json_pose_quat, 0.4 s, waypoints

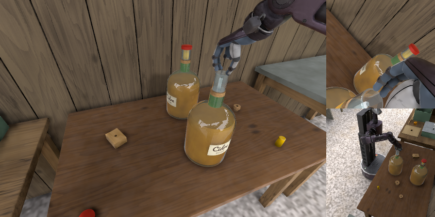R 509 -290 1067, 1 0 -100, 97 26 1, 24, tips 13 21 104, 20 58 105, 5 57 105, -8 34 56, -18 33 50. Base. Head -13 37. Camera 135 -23 1245, 78 -19 -60, -23 -97 0
{"arm": {"position": [0.509, -0.290, 1.067], "rotation": [0.002, 0.609, 0.793, 0.002], "gripper": 0.024, "thumb": [0.013, 0.021, 0.104], "index": [0.020, 0.058, 0.105], "middle": [0.005, 0.057, 0.105], "ring": [-0.008, 0.034, 0.056], "little": [-0.018, 0.033, 0.050]}, "base": [0.000, 0.000, 0.000], "head": [-0.235, 0.643]}

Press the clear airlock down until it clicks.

{"arm": {"position": [0.507, -0.290, 1.047], "rotation": [-0.001, 0.609, 0.793, 0.000], "gripper": 0.022, "thumb": [0.013, 0.025, 0.104], "index": [0.020, 0.057, 0.105], "ring": [-0.008, 0.034, 0.055], "little": [-0.018, 0.033, 0.049]}}
